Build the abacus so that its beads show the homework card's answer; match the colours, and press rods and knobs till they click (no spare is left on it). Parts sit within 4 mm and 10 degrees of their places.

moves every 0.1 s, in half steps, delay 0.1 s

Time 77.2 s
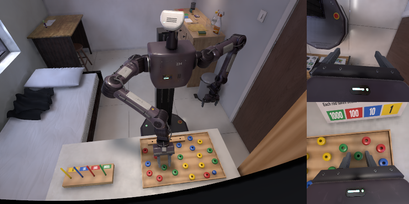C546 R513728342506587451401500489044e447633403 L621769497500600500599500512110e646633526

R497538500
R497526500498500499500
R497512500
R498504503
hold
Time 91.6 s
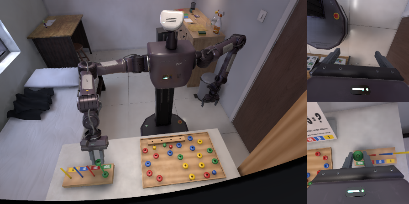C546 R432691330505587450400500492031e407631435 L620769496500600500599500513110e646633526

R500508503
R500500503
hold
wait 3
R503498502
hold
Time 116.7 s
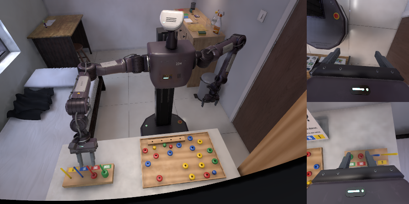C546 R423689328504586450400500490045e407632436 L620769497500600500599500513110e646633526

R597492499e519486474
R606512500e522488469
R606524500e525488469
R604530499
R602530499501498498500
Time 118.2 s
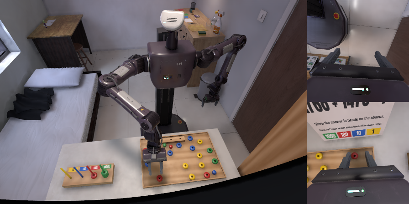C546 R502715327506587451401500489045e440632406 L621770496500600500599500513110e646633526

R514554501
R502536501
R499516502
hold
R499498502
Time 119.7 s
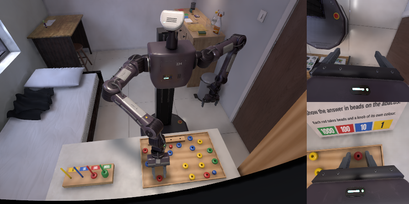C546 R505726327506587450401500489045e445639403 L621769496500600500599500512110e646633526

R498538499500498500500
R499538502
R499528502
R498514503
hold
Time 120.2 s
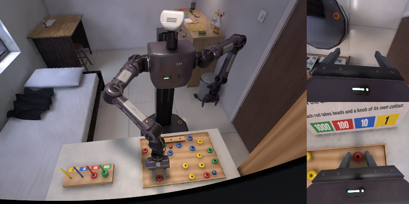C546 R505734327506587451401500488045e446643402 L621769496500600500599500512110e646633526

hold
R499498502500500500460
R499498502500500500460
R499498502500500500460
hold
hold
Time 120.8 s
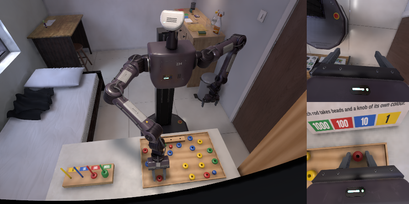C546 R505734327506587451401500488042e446643402 L621769496500600500599500513110e646633526

R499500502500500500465
hold
hold
R493482503
R486452502
R466432503e471464513
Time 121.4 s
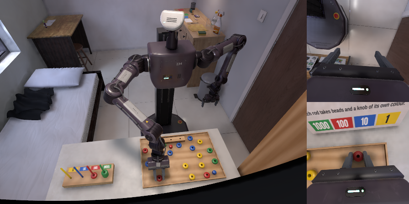C546 R505731327506587451401500488032e444640403 L621770496500600500599500513110e646633526

R439426503e452460525
R419432503500502500500e441466534
R409440503e436476540
R406444504e440480543
R404446502e443484545
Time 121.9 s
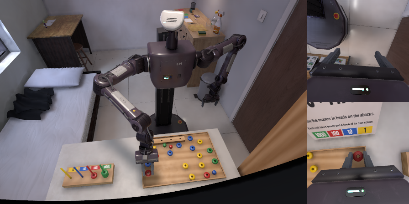C546 R488715327505587450401500489032e432633410 L621769497500600500599500512110e646633526

R406446504e447488546
R406444504500502500500e454484546
R406446504
R406446504
R404446502
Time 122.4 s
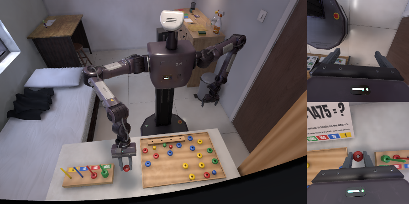C546 R460698328505587450401500490032e415629426 L620769497500600500599500512110e646633526

R403448504500502500500
R403454504
R400458505
R399468503
R403482504
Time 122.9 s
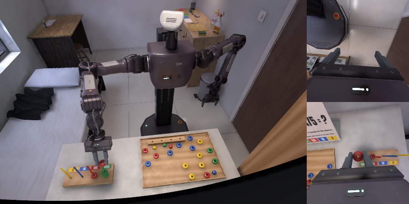C546 R432685328505587450400500490032e408629434 L620769497500600500599500512110e646633526

R422504503500502500500e493502510
R449528503e494504508
R473538503
R489536502
R499524502
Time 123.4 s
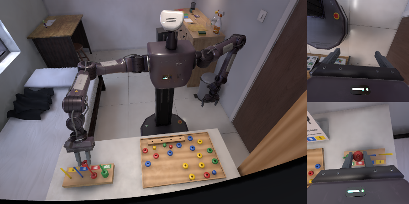C546 R417691328505587451400500491032e407631437 L620769496500600500599500513110e646633526

R500510503
hold
hold
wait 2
R502498501
R504496501
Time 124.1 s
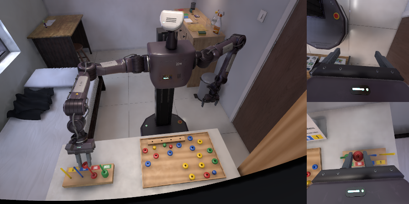C546 R417693328505587450400500491032e406632437 L620769496500600500599500513110e646633526

hold
hold
hold
R499508504
R500516507
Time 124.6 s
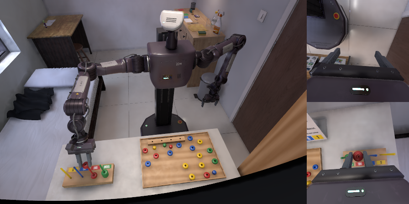C546 R417694328505587450400500491032e406632437 L620769496500600500599500512110e646633526

R499520504
R500522503
R500530503
R502540501
R500560503
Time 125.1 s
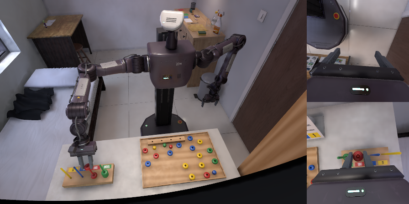C546 R417702329505587451400500491032e406635437 L620769496500600500599500513110e646633526

R500576503
R500580503
R500574503
R500556503
R500534503
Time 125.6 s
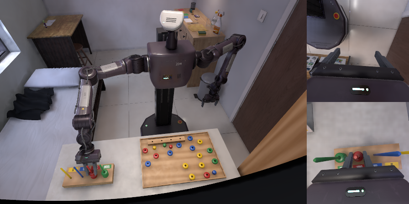C546 R417722329505587450400500491031e406640435 L620769496500600500599500512110e646633526

R500514503
hold
hold
R500498503500500500515
R500498503500500500513
hold
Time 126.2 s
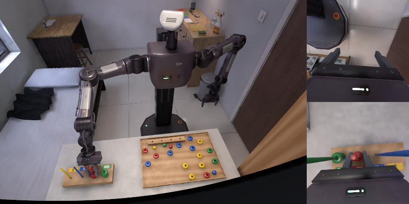C546 R417724329505587450400500491038e407641435 L620769496500600500599500513110e646633526

hold
R502492501
R502466501
R500436500e499478504
R500414503
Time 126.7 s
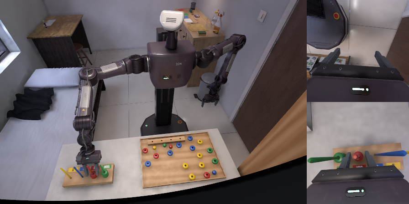C546 R417719329505587450400500491044e406640435 L620769496500600500599500512110e646633526

R503402502
R508400503500498500500
R516406505500494500500
R539426511502486501500
R563450516502478501500
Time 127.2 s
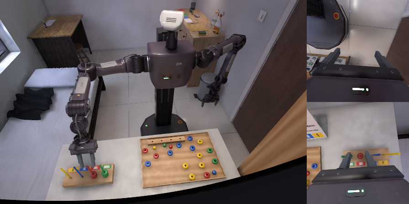C546 R421693330507587450401500486044e406633438 L620769496500600500599500513110e646633526

R584478521500472500500
R596498525500468500500e500492503
R597516526500466500500
R600522525500464500500
R599528527500464500500
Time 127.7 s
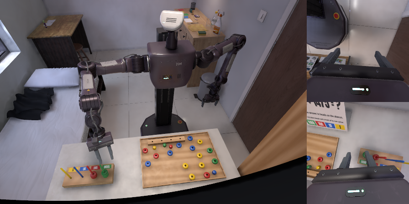C546 R447693336521587455410499457044e406632437 L620769496500600500599500512110e646633526

R599528527498466499500
R598534529501466498500
R596536528501466498500
R593540525498466499500e518500471
R590548526498468499500e525496466
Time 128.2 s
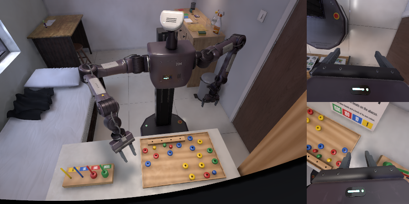C546 R474703343535587464429500430044e410632431 L620769496500600500599500512110e646633526

R581558524500472500500e527504463
R571566522500474500500
R548570515498482499500
R527566510498490499500
R511550505
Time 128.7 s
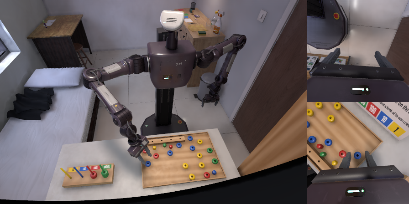C546 R490720348541587472444499417044e415635424 L621769496500600500599500512110e646633526

R500532503
R497516500500500500500
hold
hold
hold
hold
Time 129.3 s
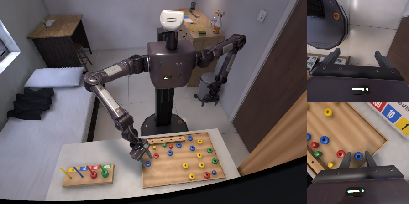C546 R491726348541587472445500417044e417638421 L620769497500600500599500513110e646633526

hold
R498500503
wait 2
R499498502
hold
R499502502
R497518500
R498534499501500498500
R500536500
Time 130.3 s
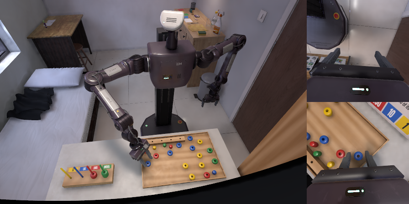C546 R490728348541587472445500417044e417639421 L620769497500600500599500512110e646633526

R499526502
R499512502
hold
R500500503
hold
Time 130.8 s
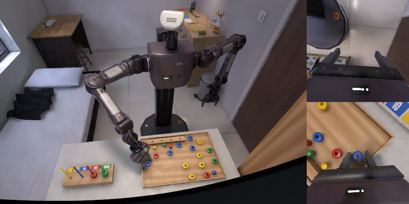C546 R490734348542587473445500417044e418641420 L620769496500600500599500512110e646633526

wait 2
R499498502500500500460
R499498502500500500460
R499498502500500500460
hold
R500498500498500499490
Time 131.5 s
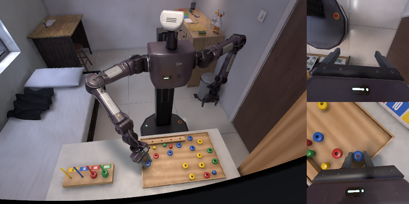C546 R490734348542587473445500417033e418641420 L620769496500600500599500512110e646633526

R500498500498500499490
R494484501500502500490
R486456499500504500500
R469436495500508500500e482472522
R450426491500514500500
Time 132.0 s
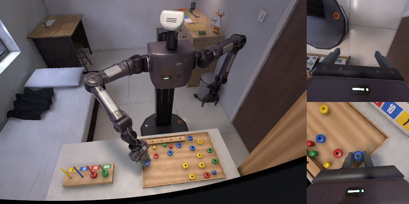C546 R488728347542586471443500418033e416640422 L620769496500600500599500512110e646633526

R436426486500518500500
R427430484500522500500
R421434483500524500500
R417440482502524501500
R415442481502524501500
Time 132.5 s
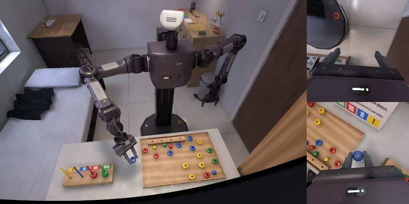C546 R467707342534586463426500432033e408634433 L620769496500600500599500513110e646633526

R415444481500524500500
R414446482500524500500
R412446481500526500500
R410450482499526502500e497486510
R410452482499526502500
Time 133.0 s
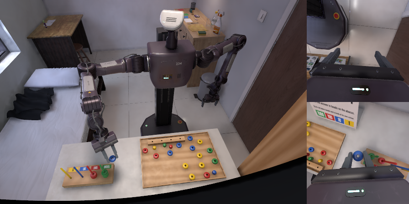C546 R442693336525586456412501452033e405633439 L620769496500600500599500513110e646633526

R410452482500526500500
R408456480502528501500
R405464481500528503500
R404470480499528502500
R407484482500528500500
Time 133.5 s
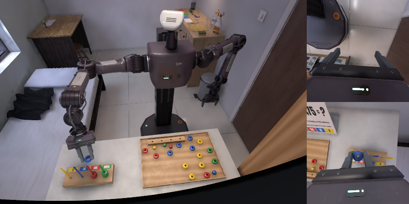C546 R419683331514587452404500474033e406630438 L620769496500600500599500512110e646633526

R417504485500524500500
R437526489499518502500
R463544493499512502500
R484546498
R494538501e498506503
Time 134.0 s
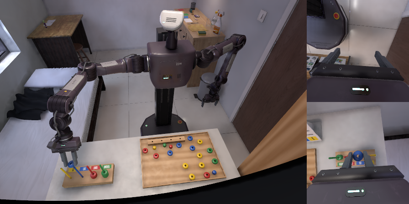C546 R402690327505587450400501491033e407632436 L620769496500600500599500512110e646633526

R500522503
R503506502
hold
R500498503
hold
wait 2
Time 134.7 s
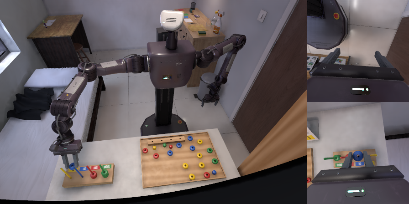C546 R401693327505586450400500491033e407632436 L620769496500600500599500513110e646633526

R503498502
hold
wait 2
R499506504
R498516506
R499522504
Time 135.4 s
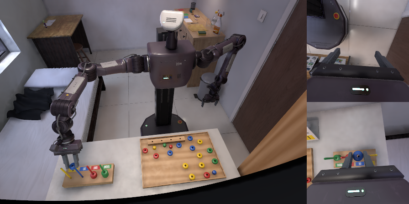C546 R402694327505586450400500491033e407632436 L620769496500600500599500512110e646633526

R500524503
R502534501
R500548503
R500566503
R502582501
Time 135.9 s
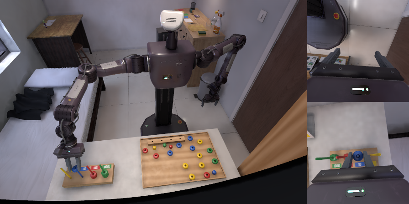C546 R401703328505587450400500491033e406635436 L620769496500600500599500512110e646633526

R502588501
R500580503
R500558503
R500536503
R500514503
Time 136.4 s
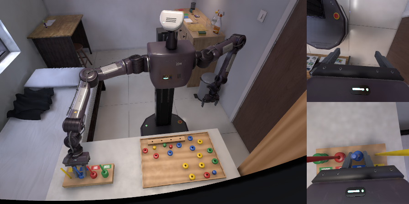C546 R401726328505587450400501491033e407642434 L620769496500600500599500512110e646633526

hold
R500498503
hold
R502498501500502500514
R502498501500502500511
hold
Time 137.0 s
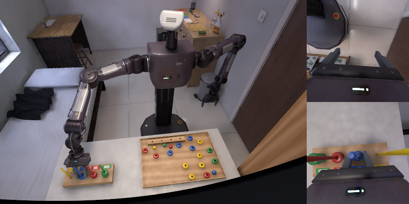C546 R402727328505586450400501491033e407643434 L620769496500600500599500513110e646633526

hold
hold
hold
R500492503
R500464503
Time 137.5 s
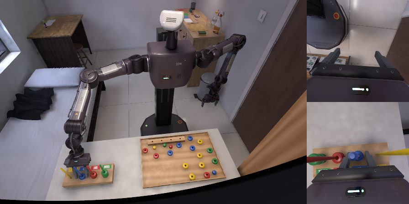C546 R402727328505587450400500491044e407643434 L620769496500600500599500512110e646633526

R499432502
R500408500e497466510
R503396502e499464509
R506390502
R509394504
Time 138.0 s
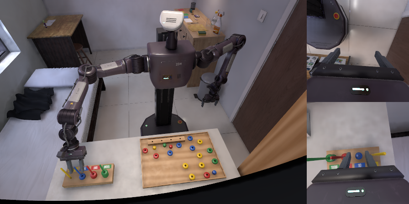C546 R402703328505586450400500491044e406635437 L620769497500600500599500513110e646633526

R529410508
R551430515
R575458522
R592482530
R601502531500498500500
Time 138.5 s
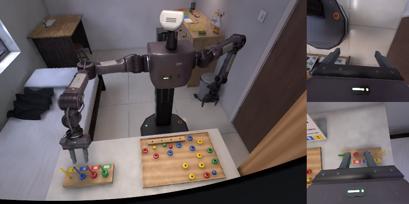C546 R418687333504586450400500492044e404632440 L620769496500600500599500512110e646633526

R604514531500498500500
R603520532e502496497
R603520532
R603522532
R603524532
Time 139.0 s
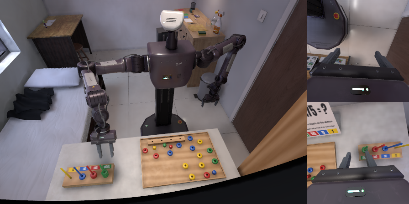C546 R443692340504586450400500491044e405632440 L620769496500600500599500512110e646633526

R601522531
R601522531e524484463
R601522531500498500500e530482458
R601522531e538484451
R600522533e546484447
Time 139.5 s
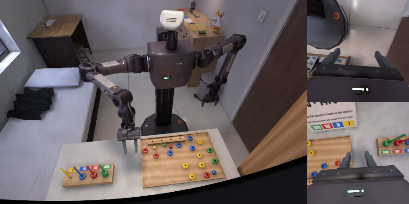C546 R474699349505586450400500490044e413629428 L620769496500600500599500513110e646633526

R600520533e555482444
R600522533e565484441
R601522531
R599526530
R597530530
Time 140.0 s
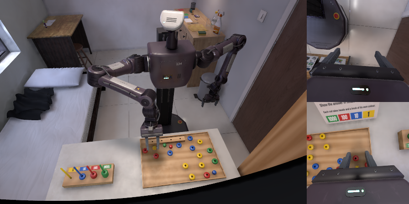C546 R500705357505586450400500490044e427625416 L621769497500600500599500512110e646633526

R592540530
R584552527500498500500e586516456
R562562520e571522467
R536564511
R513554507
